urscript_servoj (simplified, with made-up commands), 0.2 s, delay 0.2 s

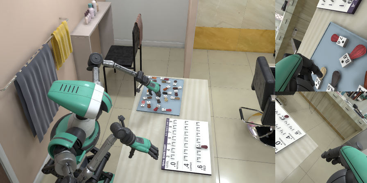R joints 123 55 -62 99 -86 97 -155, 502 -206 1171, 1 1 -100, 92 38 1, 96, tips 15 -12 123, 21 106 124, 4 106 125, -13 107 122, -28 104 102. L joints 51 134 -58 120 96 -25 -6, 378 575 911, 2 37 -93, -100 7 1, 29, tips 15 -16 124, 15 -77 125, 6 -44 74, -10 -40 66, -22 -38 59. Torso joints 160. Base. Camera 735 -1010 2191, -24 76 -61, 96 28 -2
right: servoj([2.1526, 0.9661, -1.0836, 1.7349, -1.5044, 1.6884, -2.7050])
right: rq_move(0)
right: set_thumb([0.015, -0.012, 0.123])
right: set_index([0.021, 0.106, 0.124])
right: set_middle([0.004, 0.106, 0.125])
right: set_ring([-0.013, 0.107, 0.122])
right: set_little([-0.028, 0.104, 0.102])
left: servoj([0.8949, 2.3394, -1.0194, 2.0977, 1.6730, -0.4447, -0.1068])
left: rq_move(177)
left: set_thumb([0.015, -0.016, 0.124])
left: set_index([0.015, -0.077, 0.125])
left: set_middle([0.006, -0.044, 0.074])
left: set_ring([-0.010, -0.040, 0.066])
left: set_little([-0.022, -0.038, 0.059])
set_torso([0.160])
set_base([0.000, 0.000, 0.0000])

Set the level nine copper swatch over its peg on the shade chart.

right: servoj([2.1524, 0.9658, -1.0841, 1.7342, -1.5053, 1.6881, -2.7056])
left: servoj([0.9180, 2.4090, -1.1729, 2.0373, 1.6934, -0.4046, -0.0576])
left: set_index([0.015, -0.078, 0.126])
left: set_little([-0.021, -0.039, 0.059])
set_base([0.000, 0.000, 0.0002])
